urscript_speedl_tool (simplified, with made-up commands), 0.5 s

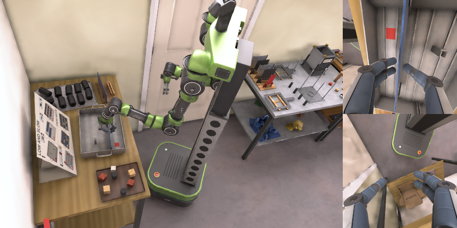R 178 1432 1452, 2 98 -18, 6 -18 -98, 60, tips 0 -39 145, 12 38 147, -12 38 147. L -175 1403 1010, 13 99 4, -96 14 -24, 13, tips 0 15 145, 12 -15 146, -12 -15 146. Base. Camera 1484, 12 76 64, 99 -16 0

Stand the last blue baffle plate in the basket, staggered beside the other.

right: speedl(in_tool([0.000, 0.000, 0.000, 0.00, 0.00, 0.00]), a=5)
right: rq_move(133)
right: set_thumb([0.000, 0.000, 0.000])
right: set_index([0.000, 0.000, 0.000])
right: set_middle([0.000, 0.000, 0.000])
left: speedl(in_tool([0.000, -0.004, -0.034, 0.00, 0.00, 0.00]), a=5)
left: rq_move(213)
left: set_thumb([0.000, -0.003, 0.000])
left: set_index([0.000, 0.000, 0.000])
left: set_middle([0.000, 0.000, 0.000])
set_base([0.000, 0.000, 0.000])
